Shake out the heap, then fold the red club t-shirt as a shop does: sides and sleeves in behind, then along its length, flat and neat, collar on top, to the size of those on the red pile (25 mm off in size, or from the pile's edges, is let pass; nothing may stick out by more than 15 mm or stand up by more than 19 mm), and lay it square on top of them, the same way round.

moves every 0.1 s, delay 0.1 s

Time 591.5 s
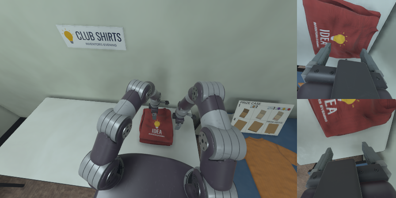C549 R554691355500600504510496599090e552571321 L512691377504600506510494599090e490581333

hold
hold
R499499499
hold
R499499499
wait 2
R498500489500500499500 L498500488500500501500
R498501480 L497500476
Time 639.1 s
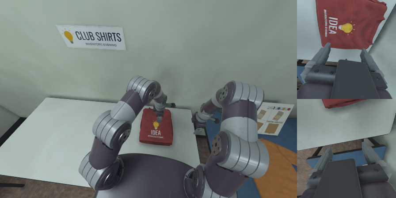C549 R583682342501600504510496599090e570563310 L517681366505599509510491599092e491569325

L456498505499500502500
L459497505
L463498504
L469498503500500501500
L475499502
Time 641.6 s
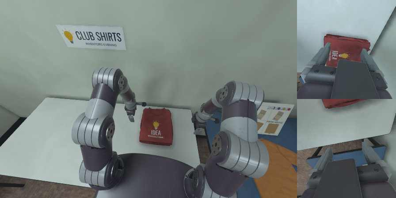C549 R583682342501600503510496599090e570563310 L467679364501600508511492599092e463560325

L459496486500500502500
L460496485499500502500
Re500501500 L465497487e479494498
L471497490
L483498493
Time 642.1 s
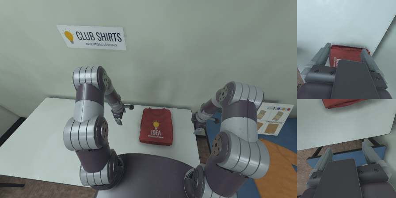C549 R583682342501600504510496599090e570563310 L448678357500600508511492599092e451557323

hold
hold
hold
hold
hold
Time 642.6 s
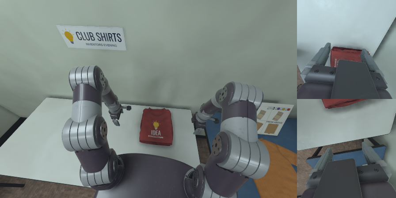C549 R583683342501600503510496599090e570563310 L446677356499600508511493599092e451557322

hold
L500499500
hold
hold
hold
hold
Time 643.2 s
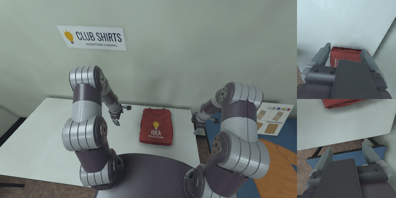C549 R583683342501600503510496599090e570563310 L446677357499600508511493599092e451557323

hold
hold
hold
hold
hold
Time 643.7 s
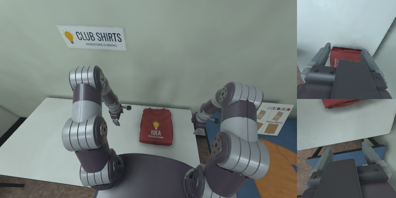C549 R583683342501600503510496599090e570563310 L446677357499600508511493599092e451557323

done
